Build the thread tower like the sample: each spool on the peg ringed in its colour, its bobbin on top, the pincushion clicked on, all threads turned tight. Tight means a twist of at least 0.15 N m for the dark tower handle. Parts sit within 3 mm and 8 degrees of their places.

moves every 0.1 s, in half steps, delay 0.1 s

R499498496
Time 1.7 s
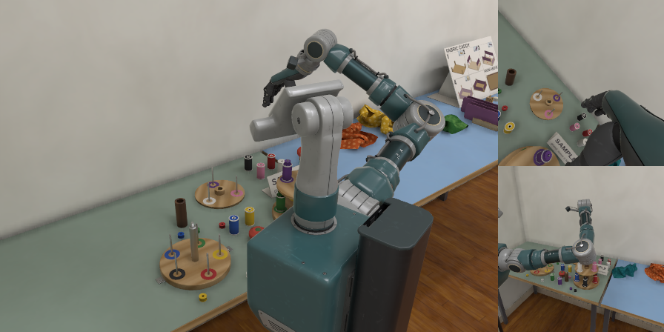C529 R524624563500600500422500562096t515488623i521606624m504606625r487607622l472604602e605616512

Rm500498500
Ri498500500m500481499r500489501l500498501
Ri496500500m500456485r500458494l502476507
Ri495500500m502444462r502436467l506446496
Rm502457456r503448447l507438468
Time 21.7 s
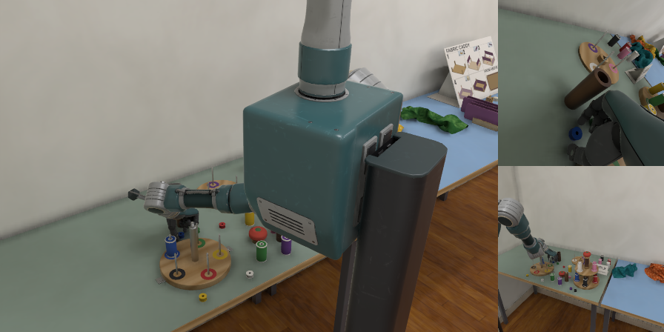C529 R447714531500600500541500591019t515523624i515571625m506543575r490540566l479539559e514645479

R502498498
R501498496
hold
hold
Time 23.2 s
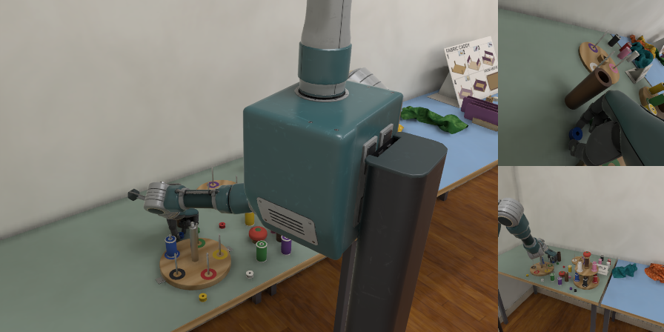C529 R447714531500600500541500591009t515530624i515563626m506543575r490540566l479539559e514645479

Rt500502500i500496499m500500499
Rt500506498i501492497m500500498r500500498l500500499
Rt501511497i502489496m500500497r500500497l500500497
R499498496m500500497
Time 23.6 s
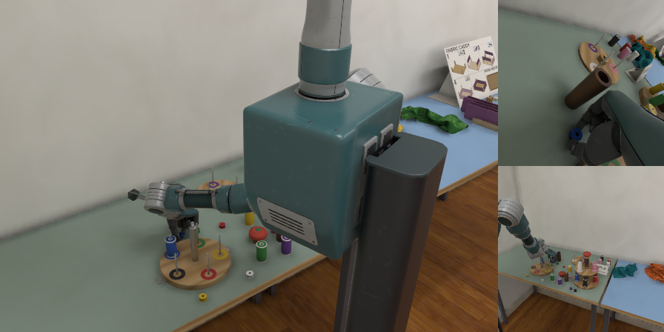C529 R447714531500600500541500591008t515530624i515561625m506543573r490540565l479539559e514645479

R501484496500498500500i501491497m500500497r500500497
R501468492500496500500t500507499i500495499m500500497r500500497l501501498
R499448480500486500500t500505499i500496499m500500497l501501498
R495434464500476500500m500500497r500501498l500500498
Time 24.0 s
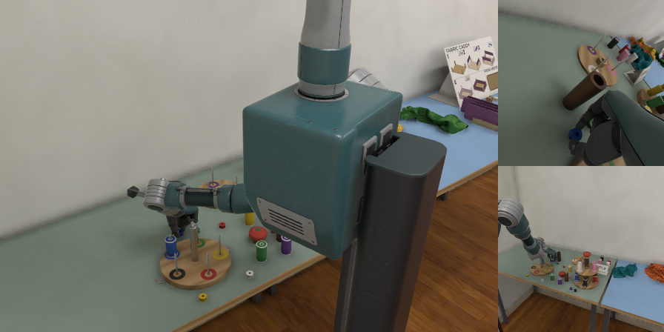C529 R447709530500600500539500592007t515530624i515561626m506543570r490540561l479540555e515646479

R497428454500468500500i501494498m500500497l500500498
R497428450500464500500t500507498i501493498r500501498
R497432450500464500500t500508498i501492498m500501498l500501499
R495438450500464500500t501510497i501491497m500501498r500501498l500501499
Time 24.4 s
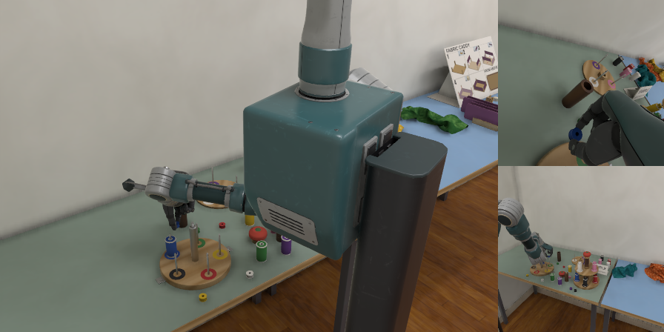C529 R446695521500600500517500599007t515530624i515561625m507544567r490541559l479540553e524650478

R495452450500464498500t501510497i502490497m500501498l500501498e526504510
R495466450500464500500t501512497i502489497m500501497r500501498e524502513
R497480450498466500500t501511497
R497490454498468500500t501509497i501491497r499501498
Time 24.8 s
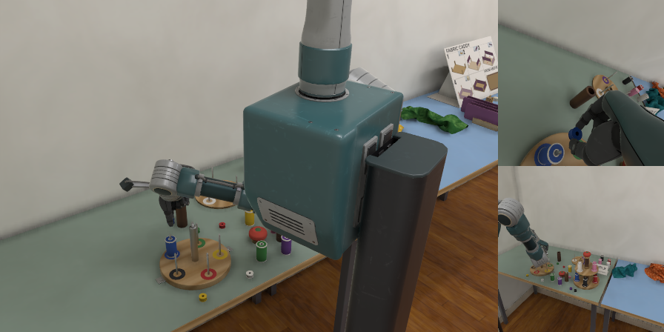C529 R445686511500600500491500600007t515531624i516561626m507545564r490542557l478541551e530651479

R497508468500478500500t500505499i500494498r499501499
R497524482500488500500t500504499i500495498m500499502r500500501l500500501
R499520492m500499503
R499508496i501495499r500499502l501499502
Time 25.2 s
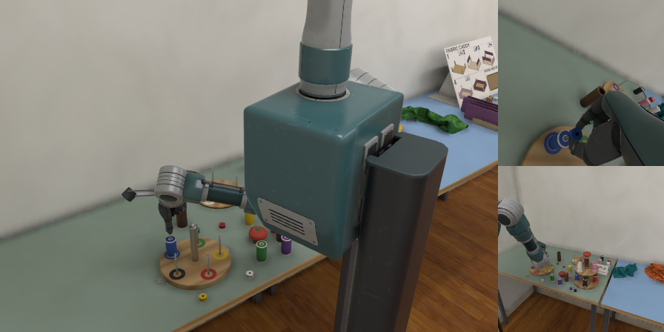C529 R445688505500600500477500597008t515530624i515561625m507545564r490542557l478541552e533653479

hold
hold
hold
R500502500
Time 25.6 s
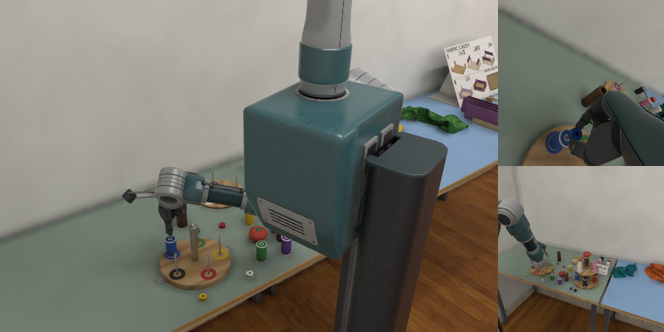C529 R445689505500600500477500597008t515530624i516562626m507544566r490542558l479540553e534653479

R502508500
R502510500
R502510498
R500510498
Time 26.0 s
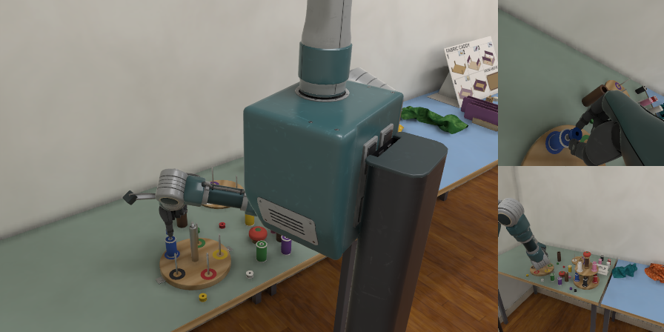C529 R445690506500600500477500597008t515530624i516562626m507544566r490542558l479540553e534653479

R500512498
R502512498
R501512496
R501510496
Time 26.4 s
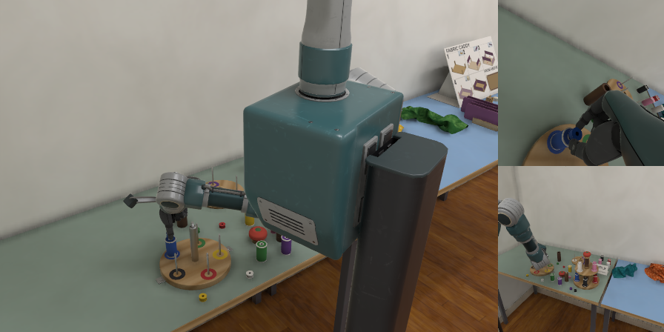C529 R445693506500600500477500597008t515530624i516562626m507544566r490542558l479540553e534653478

R500510498
R500510498
R500508498
hold
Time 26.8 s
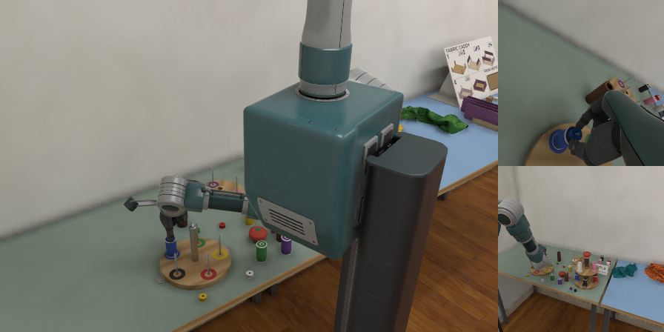C529 R445695506500600500477500597008t515530624i516562626m507544566r490542558l479540553e534653478

hold
R502498498i500495499m500500501r500500501
Rt500502500i500498500r500500501
Rt500499500i500501500m500500499r500500499
Ri500501500m500500499r500500499
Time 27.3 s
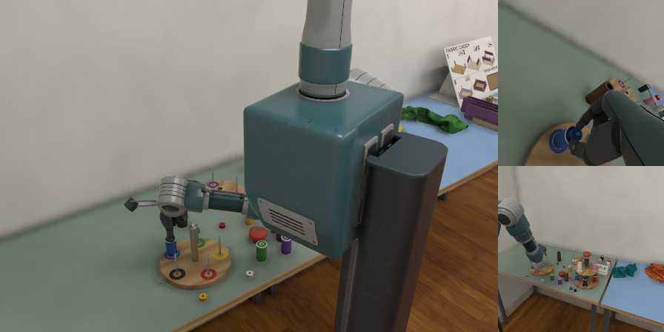C529 R445695506500600500477500597008t515530624i515562626m507544566r490542559l479540553e534653478

Rt500498500i500502500
Rt500497500i500503500
Rt500495500i500506500m500500501r500500501l500500501
Ri500506499m500498503r500499504l500500503
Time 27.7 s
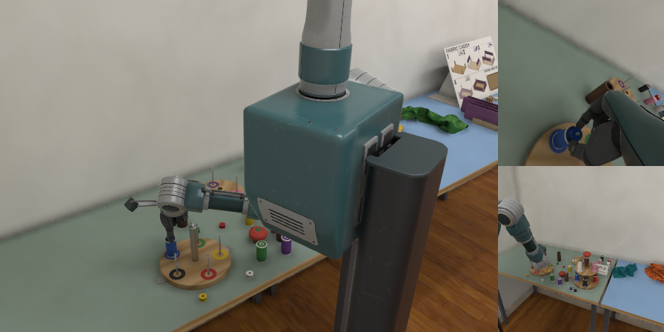C529 R445695506500600500477500597011t515528624i515564626m507544565r490542558l479540553e534653478

Rt500498500m500498504r500499504
Rm499500507r500499504l500500503
R500490498t500497500i500504500r500500504
R502474498500498500500t500494500i500506500m500501504r500500502l500500502
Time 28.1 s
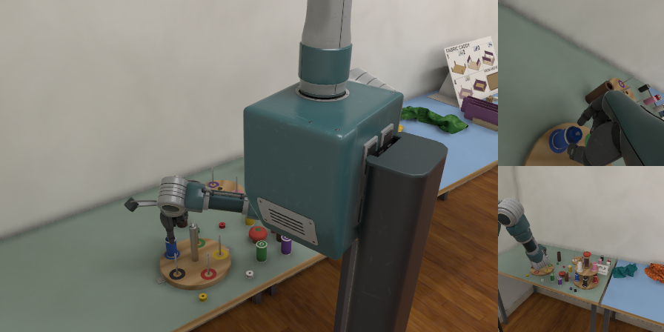C529 R445695506500600500477500597017t515524624i515570625m507543570r490540563l478540556e534653478

R511454504500492500500t500494500m500500502r500500502
R529434516500484500500
R546424526500474500500r500500501l500499501e552486553
R557424530500468500500e568480563
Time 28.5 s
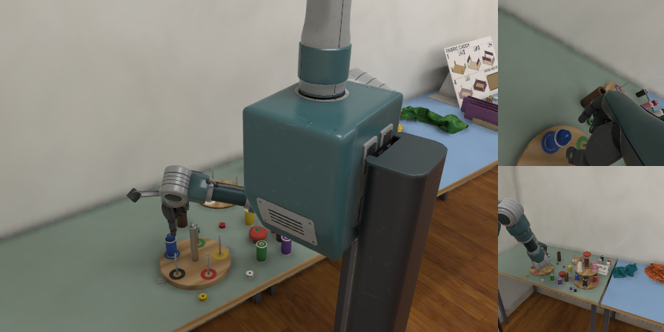C529 R447687507500600500471500596026t515519624i515575625m506543574r490540565l478540558e537653481

R567444530500460500500
R579480529500452500500l501500501
R592512523500446500500l501500501
R599528516500442500500
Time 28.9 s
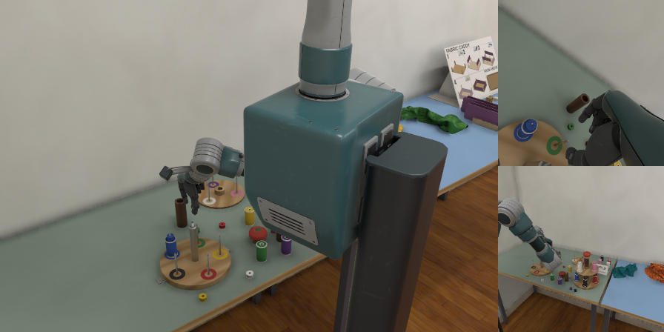C529 R461676514500600500446500584026t515518624i515576625m506543574r490540566l478539559e556648493

R604532507500440500500
R604534495498438500500
R604534481498438500500
R603534469498440500500
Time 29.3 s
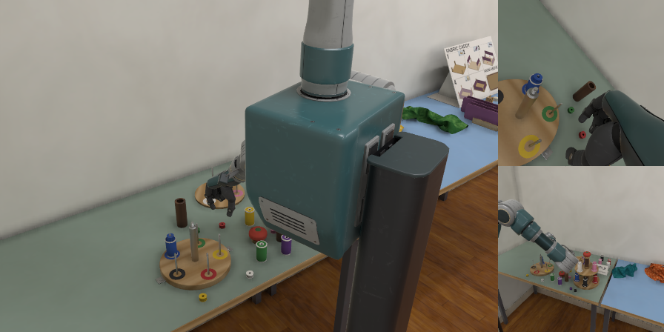C529 R482682516501600500416500554026t515518624i515576625m506543574r490540566l479539560e586633501

R597532459498444500500
R588532455500448500500
R571532459500458500500
R544534471498474500500
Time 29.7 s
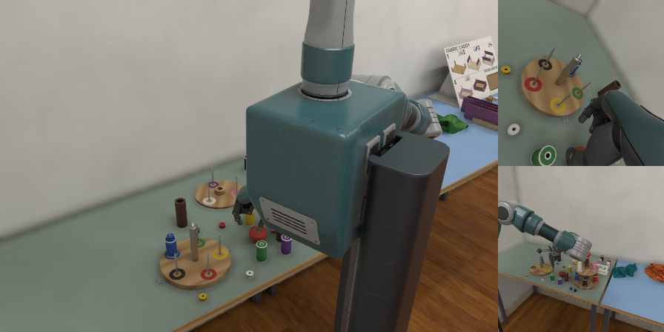C529 R502689509500600501401500515026t515518624i515576625m506543574r490540566l479539560e602610508

R522530485498488500500
hold
hold
R500500498
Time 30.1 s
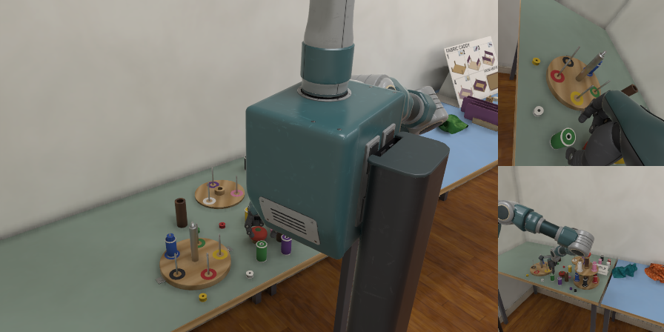C529 R508694505500600500400500503026t515518624i515576625m506543574r490540566l479539560e604606509

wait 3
R500500498
hold
hold
R497514496
R497528496
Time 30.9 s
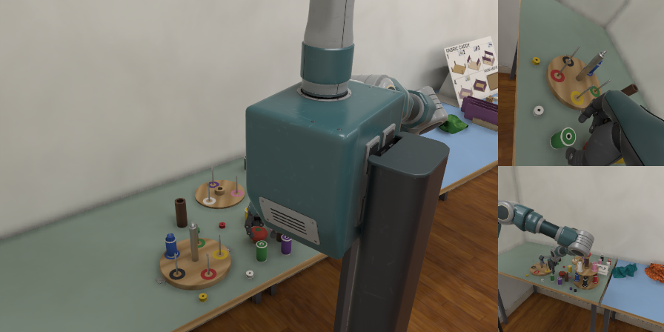C529 R508695505500600500400500503026t515518624i515576625m506543574r490540566l479539560e604606509

R497540496
R498542498
R500536498
R502526498
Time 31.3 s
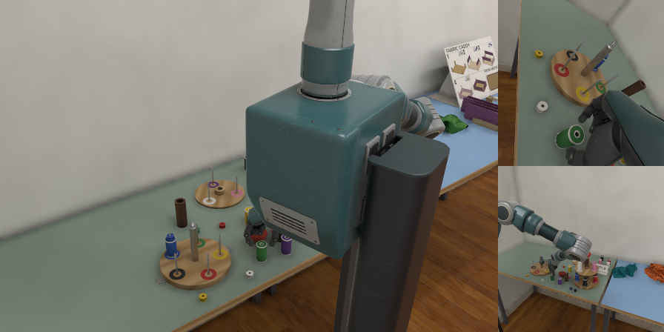C529 R508703505500600500400500503026t515518624i515576625m506543574r490540566l479539560e602612507

R499512496
hold
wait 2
Rt500505500i499496500
hold
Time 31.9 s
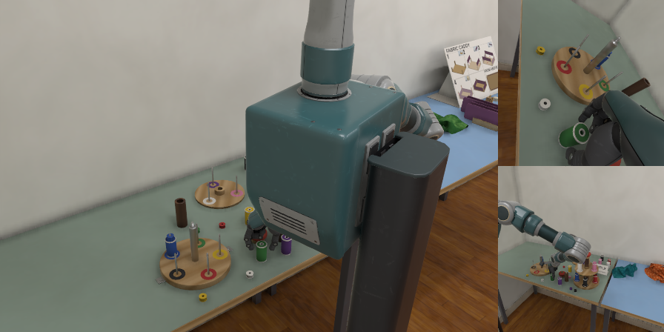C529 R508705505500600500400500503026t515518624i515575625m506543574r490540566l479539560e602614506

Rt500505500i500496500
Rt500504500i500496500
Rt500504500i500496500
Rt500504500i500496500
Rt500504500i500496500
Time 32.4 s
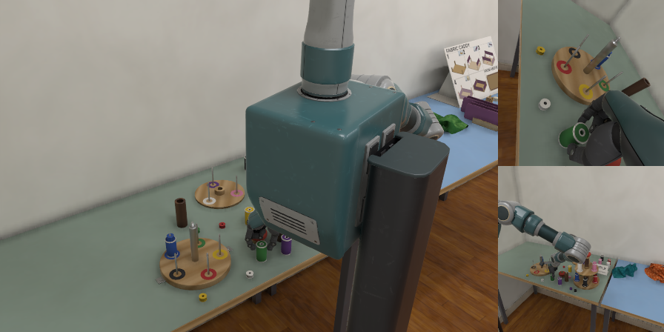C529 R508705505500600500400500503017t515524624i515570625m506543574r490540566l479539560e602614506

Rt500504500i500496500
R500500498t500501500i500499500
Rt500505499i500495499r500500499l500500499
Rt500510497i501490497m500500497r500500497l500500497
Rt501513496i502487496
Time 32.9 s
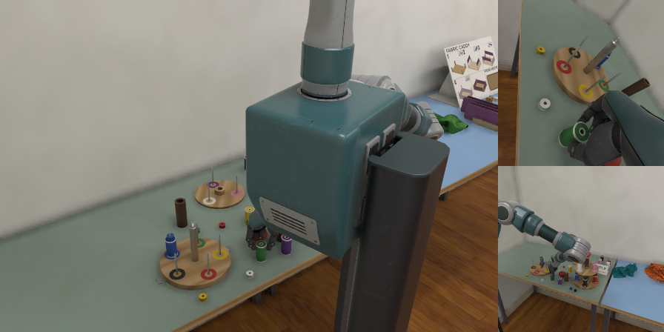C529 R508705505500600500400500503014t515527625i515568625m506543574r490540566l479539560e602614506

R500492498i502488497m500500497r500500497
R498476500t502513497i502488497m500500497r500500497l501501498
R492456511m500500497l501501498
R480436527m500500497r500500497l501501498
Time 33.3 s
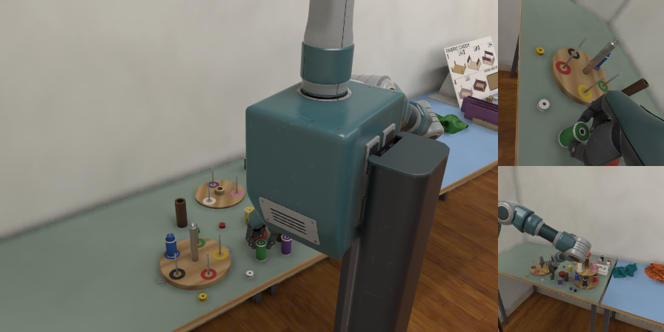C529 R508704506500600500400500503012t515528624i516567625m506543570r490540562l479540556e602613507

R464432542m500500497r500500497l500500498
R447440552
R434450556m500500497r500501497l500500498
R423456552
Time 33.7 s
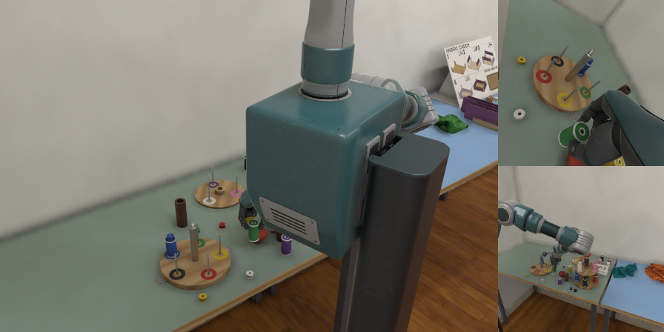C529 R501691514500600500400500503012t515528624i516567625m506543566r490540559l479540554e599607512

R413458537
R406460520m500501498r499501499l500501499
R403460502
R403464486
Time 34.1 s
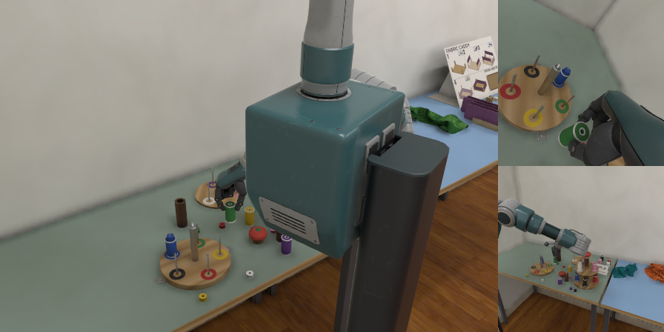C529 R483682523500600499400500503012t515528624i516567625m506543564r490541557l479541552e587615515

R412472477m500501499r500501499l500501499
R427484472
R450502477
R475520483
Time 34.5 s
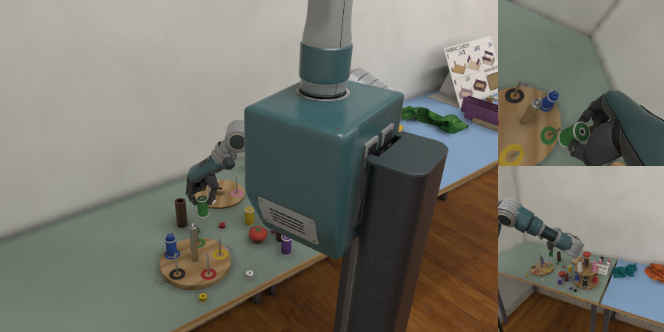C529 R465677519501600500400501503013t515528624i516567625m506545562r490542556l478542551e571625515

R493524491
hold
hold
hold
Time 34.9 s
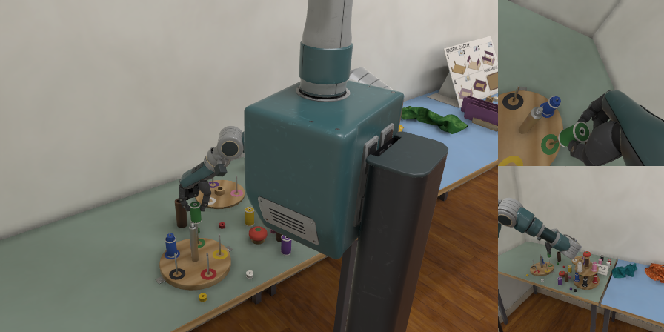C529 R462681518500600500400500503013t515528624i516567625m506545562r490542556l478542551e568628514

R500504498
R500512498
R500520498
R500528498
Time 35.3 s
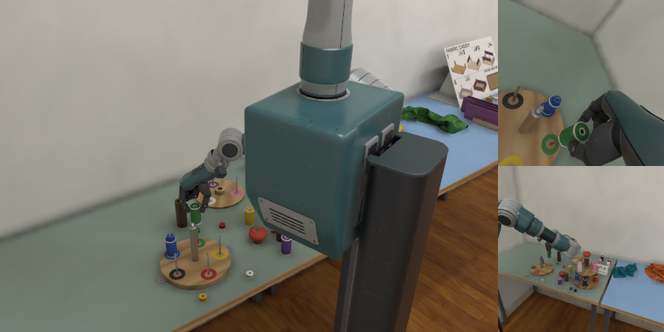C529 R462682518500600500400500503013t515528624i516567625m506545562r490542556l478542551e567628514

R500544498
R499558496
R501566496
R502564498
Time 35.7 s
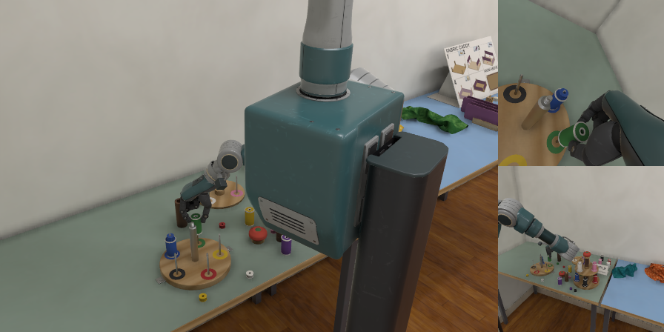C529 R461692518500600500400500503013t515528624i516567625m506545562r490542556l478542551e566631512

R502548498
R500526498
R499510496
hold
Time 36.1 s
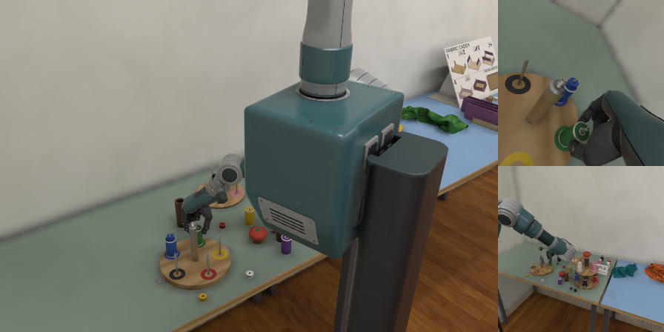C529 R461701518500600500400500503013t515528624i516567625m506545562r490542556l478542551e565634509

hold
R500500498t502510498i501491498
R502498498t500503499i500497499
Rt500499500i500501500
Rt500499500i500501500
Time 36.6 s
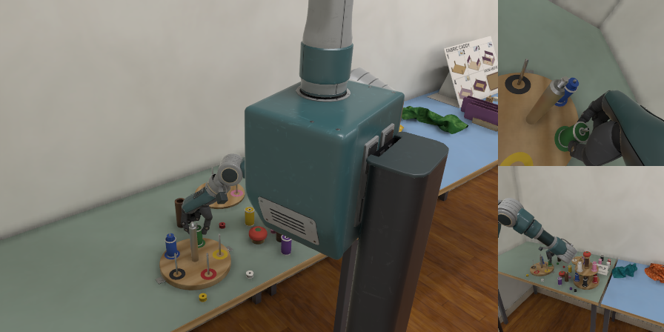C529 R462701518500600500400500503014t515527624i515568625m506545562r490542556l478542551e565634509

Rt500498500i500502500
Rt500498500i500502500
Rt500493500i500505500m500499502r500499502l500499501
Rt500494500m500499506r500497503l500500503
Ri500503500m500500507r500498506l500499504
R499492496m500500506l501498506
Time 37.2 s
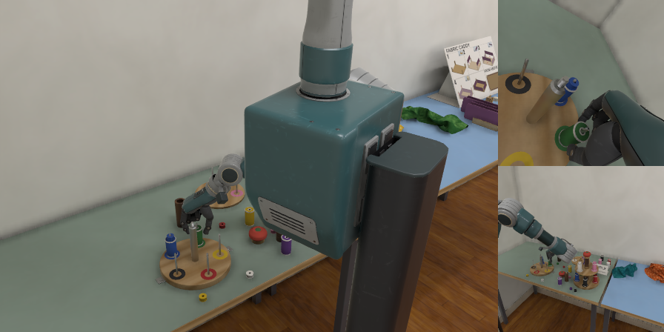C529 R462701518500600500400500503022t515521624i515573625m506544565r490541557l478542552e565634509

R499476496m500500506r500500503
R500458500500504500500r500500502l500499502
R498446502500514500500m500499503r500500502l500500502
R499446506500528500500m500500502r500500502
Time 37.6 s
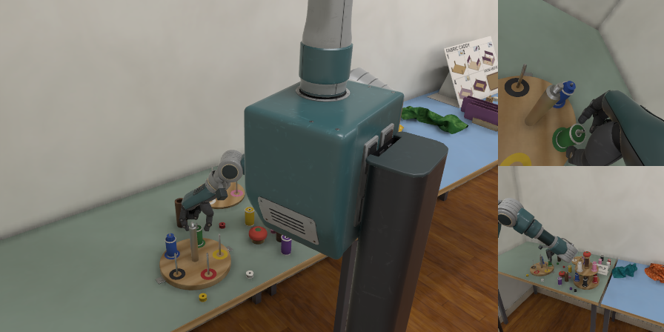C529 R462697518500600500400500504024t515520624i515574625m506544573r490540562l478540558e566633510

R498462512502546500500r500500502
R496480515502560500500r500500502l501499501
R494488517500568500500
R496488517500568500500
